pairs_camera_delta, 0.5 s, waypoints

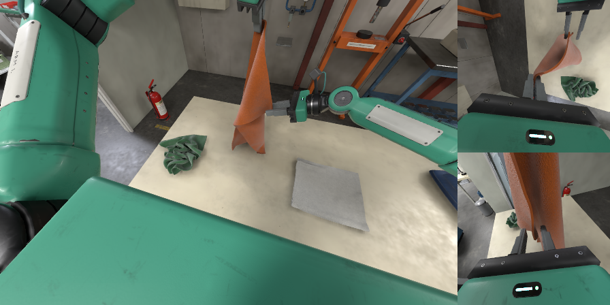R 152 -156 553, -83 -4 56, 39 -76 53, 30. L 79 -340 406, 19 15 97, -46 89 -5, 3. Base. Head 17 54. Camera 1490, 0 -58 -82

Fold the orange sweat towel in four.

R: position x=+0 y=+0 z=+0 | L: position x=+0 y=+0 z=+0 rotation rx=+0.0 ry=+0.0 rz=+0.1 grip=+1 | base forward=+0 left=+0 turn_left=+0.0
